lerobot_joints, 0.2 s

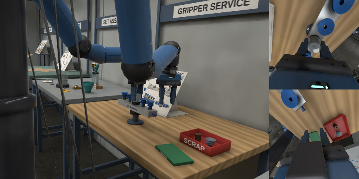R joints -7 10 97 0 -107 -37, 492 -166 168, 0 0 -100, 69 -72 0, 39. L joints -19 29 63 0 -92 106, 578 45 136, 0 0 -100, -100 6 0, 42. Torso joints 841. Base. Camera -384 -557 387, 83 53 -18, 55 -84 5
{"right_j1.pos": -7.0, "right_j2.pos": 10.2, "right_j3.pos": 96.6, "right_j4.pos": -0.1, "right_j5.pos": -107.0, "right_j6.pos": -36.9, "right_grip.pos": 42, "left_j1.pos": -18.9, "left_j2.pos": 29.0, "left_j3.pos": 62.9, "left_j4.pos": 0.0, "left_j5.pos": -92.1, "left_j6.pos": 105.6, "left_grip.pos": 45, "t1.pos": 841.4, "forward.pos": 0.0, "left.pos": 0.0, "turn_left.pos": 0.0}

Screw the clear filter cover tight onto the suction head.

{"right_j1.pos": -7.0, "right_j2.pos": 10.2, "right_j3.pos": 96.6, "right_j4.pos": -0.1, "right_j5.pos": -107.0, "right_j6.pos": -36.9, "right_grip.pos": 42, "left_j1.pos": -19.0, "left_j2.pos": 29.0, "left_j3.pos": 62.8, "left_j4.pos": -0.1, "left_j5.pos": -92.0, "left_j6.pos": 78.7, "left_grip.pos": 32, "t1.pos": 841.4, "forward.pos": 0.0, "left.pos": 0.0, "turn_left.pos": 0.0}
